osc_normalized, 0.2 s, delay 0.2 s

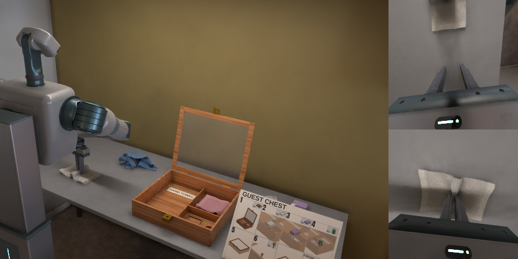R 476 202 20, 0 0 -100, 13 99 0, 9. L 507 439 122, -1 0 -100, -100 8 1, 44. Base. Camera -888 -1053 1064, 86 35 -39, 40 -92 6

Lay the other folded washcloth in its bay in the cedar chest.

[0.005, -0.005, 0.222, 0.000, 0.000, 0.000, 0.93, 0.003, 0.002, -0.003, 0.000, 0.000, 0.000, 0.31, 0.000, 0.000, 0.000]
